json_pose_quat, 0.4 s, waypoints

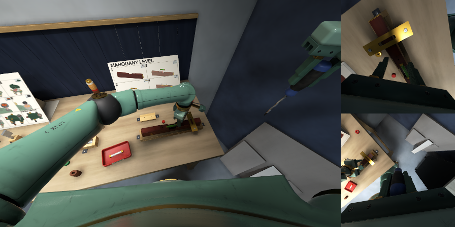R 334 -373 432, 0 -2 -100, -30 -95 2, 29. L 435 -85 98, -1 0 -100, -85 52 0, 52. Base. Head -4 54. Camera 108 -6 627, 58 -4 -81, -6 -100 0
{"right": {"position": [0.334, -0.373, 0.432], "rotation": [0.010, 0.988, -0.153, 0.003], "gripper": 0.029}, "left": {"position": [0.435, -0.085, 0.098], "rotation": [0.003, 0.490, -0.872, 0.000], "gripper": 0.052}, "base": [0.000, 0.000, 0.000], "head": [-0.063, 0.950]}

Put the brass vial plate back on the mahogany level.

{"right": {"gripper": 0.000}, "left": {"position": [0.442, -0.136, 0.097], "rotation": [-0.001, 0.103, -0.995, 0.000]}, "head": [-0.064, 0.949]}
